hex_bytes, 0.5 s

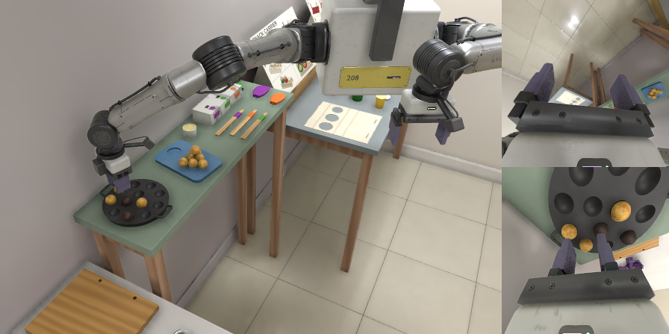R -358 789 900, 0 100 1, 65 0 -76, 37. L 363 563 794, 0 100 0, -100 0 -2, 94. Base. Camera 1793, 0 63 77, 100 0 0

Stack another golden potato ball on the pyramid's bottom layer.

6248018A07FC8084E59B7800800800800800800000800800800
